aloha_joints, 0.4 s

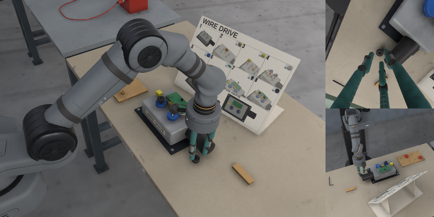R joints 19 -11 45 93 -13 50 -11, 611 -113 59, -1 0 -100, 18 98 0, 37. Torso joints 800. Base. Camera 161 -584 877, 39 60 -70, 84 -54 2
[0.337, -0.186, 0.791, 1.619, -0.223, 0.865, -0.199, 0.29, 0.800, 0.000, 0.000, 0.000]

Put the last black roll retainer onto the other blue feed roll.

[0.334, -0.184, 0.864, 1.636, -0.194, 0.747, -0.159, 0.29, 0.800, 0.000, 0.000, 0.000]
